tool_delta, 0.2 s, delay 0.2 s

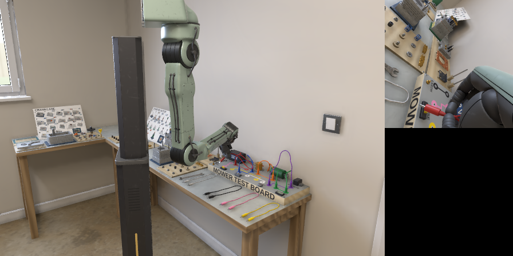R 200 540 1529, 27 93 23, -29 -15 95, 0, tips 23 46 129, 25 62 131, 8 54 76, -13 51 68. Base. Camera 671, 0 23 97, 100 0 0

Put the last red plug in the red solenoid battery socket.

R401516482501457485500t501513493i502488493m500501499r500501499 B500500500
